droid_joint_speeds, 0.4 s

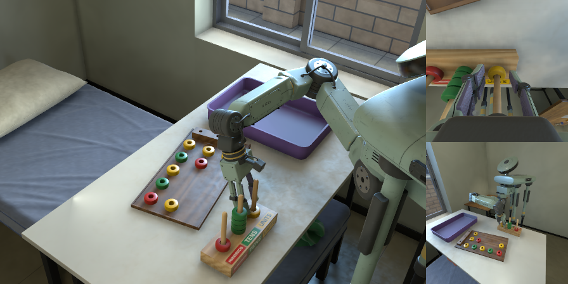R joints 16 104 -83 120 -55 92 -99, 435 261 78, -31 -14 -94, 40 -92 0, 50. Torso joints 579. Base. Camera -376 883 1065, 67 -42 -61, -51 -86 2

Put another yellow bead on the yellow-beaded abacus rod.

[-0.32, -0.03, -0.11, -0.67, -0.07, 0.14, -0.17, 0.59, 0.000, 0.000, 0.000, 0.000]
